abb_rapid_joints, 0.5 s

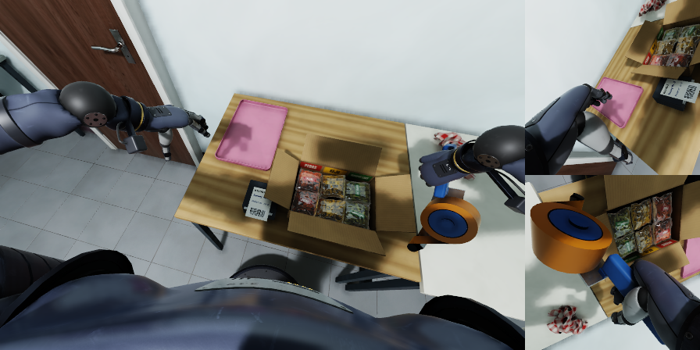R joints 71 82 -86 121 58 -70 -67, 451 -441 282, 48 -67 -57, -6 62 -78, 0, tips -9 19 122, 19 32 84, 6 29 78, -8 24 74, -19 28 73. L joints 87 81 -98 130 74 -44 11, 432 245 325, 5 -1 -100, -74 67 -4, 96, tips 15 12 123, 21 -105 124, 4 -106 125, -13 -107 121, -28 -104 102. Torso joints 844. Base. Head 7 60. Camera 117 8 758, 49 6 -87, 12 -99 0
T_ROB_R: MoveAbsJ [70.9,81.9,-86.1,121.0,58.3,-70.2,-66.8], vmax, fine, tool0;
T_ROB_R: g_MoveTo 0.0;
T_ROB_R: Set_thumb [-8.5,19.5,122.5];
T_ROB_R: Set_index [19.4,31.7,84.2];
T_ROB_R: Set_middle [5.6,29.3,78.3];
T_ROB_R: Set_ring [-8.3,24.1,74.3];
T_ROB_R: Set_little [-19.0,27.5,72.5];
T_ROB_L: MoveAbsJ [87.3,81.4,-97.5,130.2,74.5,-43.6,11.2], vmax, fine, tool0;
T_ROB_L: g_MoveTo 96.0;
T_ROB_L: Set_thumb [15.0,12.0,123.0];
T_ROB_L: Set_index [20.7,-105.5,124.3];
T_ROB_L: Set_middle [3.5,-106.3,125.2];
T_ROB_L: Set_ring [-12.8,-106.9,121.4];
T_ROB_L: Set_little [-28.2,-104.4,102.1];
Set_torso [843.7];
Set_base [0.0,0.0,0.0];
Set_head [6.9,60.1];

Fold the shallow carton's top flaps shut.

T_ROB_R: MoveAbsJ [66.1,87.5,-90.0,124.5,46.6,-62.9,-83.0], vmax, fine, tool0;
T_ROB_R: Set_thumb [-9.2,24.2,122.2];
T_ROB_R: Set_index [18.9,30.9,82.0];
T_ROB_R: Set_middle [5.7,28.3,71.7];
T_ROB_R: Set_ring [-8.2,22.5,66.1];
T_ROB_R: Set_little [-16.8,27.8,69.9];
T_ROB_L: MoveAbsJ [83.2,60.6,-103.5,120.8,69.0,-34.1,6.0], vmax, fine, tool0;
T_ROB_L: Set_thumb [15.0,12.3,123.4];
T_ROB_L: Set_index [20.6,-105.0,124.3];
T_ROB_L: Set_middle [3.6,-106.5,125.2];
T_ROB_L: Set_ring [-12.8,-106.8,121.4];
T_ROB_L: Set_little [-28.4,-104.4,101.9];
Set_torso [842.6];
